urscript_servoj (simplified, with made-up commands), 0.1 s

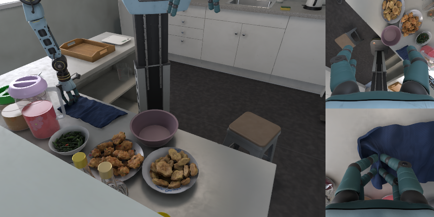R joints 30 86 -120 97 -4 -10 51, 76 -485 22, 0 0 -100, 71 71 0, 0, tips 18 -8 131, 19 7 131, -19 3 131, -19 -12 131. L joints 114 7 -95 67 -67 98 -30, 495 -5 535, 0 0 -100, 0 -100 0, 112, tips 19 66 131, 19 -66 131, -19 -66 131, -19 66 131. Torso joints 903. Camera 1120 -270 678, -77 21 -60, 27 96 -1
right: servoj([0.5172, 1.5054, -2.0998, 1.6862, -0.0720, -0.1730, 0.8914])
right: rq_move(255)
right: set_thumb([0.018, -0.008, 0.131])
right: set_index([0.019, 0.007, 0.131])
right: set_middle([-0.019, 0.003, 0.131])
right: set_ring([-0.019, -0.012, 0.131])
left: servoj([1.9969, 0.1309, -1.6530, 1.1714, -1.1704, 1.7118, -0.5185])
left: rq_move(0)
left: set_thumb([0.019, 0.066, 0.131])
left: set_index([0.019, -0.066, 0.131])
left: set_middle([-0.019, -0.066, 0.131])
left: set_ring([-0.019, 0.066, 0.131])
set_torso([0.903])

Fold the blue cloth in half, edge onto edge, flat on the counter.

right: servoj([0.4276, 1.5023, -2.0069, 1.6798, -0.0526, -0.1720, 0.8688])
right: set_thumb([0.019, 0.019, 0.114])
right: set_index([0.019, -0.032, 0.102])
right: set_middle([-0.019, -0.032, 0.102])
right: set_ring([-0.019, 0.026, 0.105])
left: servoj([1.9950, 0.1319, -1.6541, 1.1745, -1.1715, 1.7091, -0.5171])
set_torso([0.904])
